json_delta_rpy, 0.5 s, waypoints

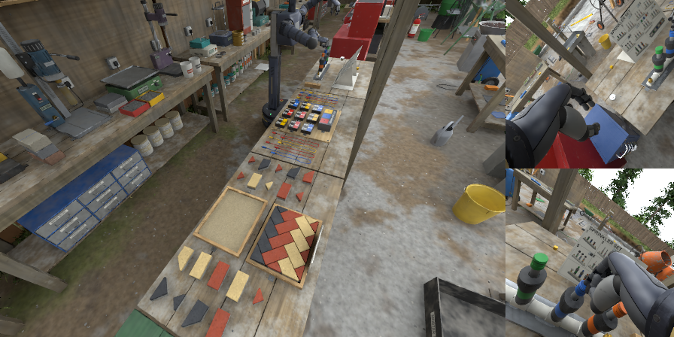R 438 -3 226, 33 12 -94, 94 3 34, 0, tips 21 44 80, 17 49 125, 6 43 75, -10 40 67, -22 38 60. L 370 479 427, 0 0 -100, -94 35 0, 34, tips 15 -22 124, 24 -71 125, 6 -71 125, -10 -40 66, -21 -39 59. Base. Camera 864 -2421 959, -34 60 -72, 89 45 -5

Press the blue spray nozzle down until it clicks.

{"right": {"position": {"x": 0.7, "y": -0.5, "z": -7.1}, "rotation": {"roll": -0.2, "pitch": 0.5, "yaw": 0.0}, "thumb": {"thumb_x": 0.0, "thumb_y": 0.1, "thumb_z": -0.1}, "index": {"index_x": 0.1, "index_y": -1.2, "index_z": -0.2}, "middle": {"middle_x": 0.0, "middle_y": 0.4, "middle_z": 0.1}, "ring": {"ring_x": 0.0, "ring_y": 0.0, "ring_z": -0.1}, "little": {"little_x": 0.1, "little_y": 0.4, "little_z": 0.8}}, "left": {"position": {"x": 1.6, "y": 0.1, "z": -0.7}, "rotation": {"roll": 0.0, "pitch": 0.1, "yaw": 0.0}, "thumb": {"thumb_x": -0.2, "thumb_y": -0.4, "thumb_z": 0.0}, "index": {"index_x": 0.1, "index_y": 0.2, "index_z": 0.0}, "middle": {"middle_x": 0.0, "middle_y": 0.0, "middle_z": -1.0}, "ring": {"ring_x": 0.0, "ring_y": 0.1, "ring_z": 0.0}, "little": {"little_x": -0.5, "little_y": 0.0, "little_z": -0.6}}, "base": {"forward": -0.1, "left": 0.0, "turn_left": 0.0}}
